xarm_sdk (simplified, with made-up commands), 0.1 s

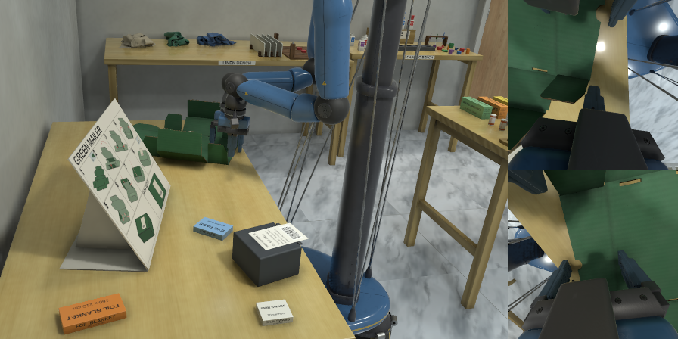R 359 -13 16, 2 21 -98, 100 0 2, 89. L 317 110 50, 3 0 -100, -100 0 -3, 0. Base. Camera 55 1596 671, 11 -91 -41, -99 -15 6
right.set_servo_cartesian([359.5, -13.2, 16.3, 178.9, -12.4, 90.4])
right.set_gripper_position(809)
left.set_servo_cartesian([316.7, 110.1, 50.3, -178.1, -0.3, -90.1])
left.set_gripper_position(0)
base.move(0.0, 0.0, 0.0)

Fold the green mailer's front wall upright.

right.set_servo_cartesian([358.3, -13.5, 3.1, 180.1, -12.2, 90.1])
right.set_gripper_position(818)
left.set_servo_cartesian([324.4, 111.3, 56.1, -178.2, -0.3, -90.1])
left.set_gripper_position(1)
base.move(0.0, 0.1, 0.0)
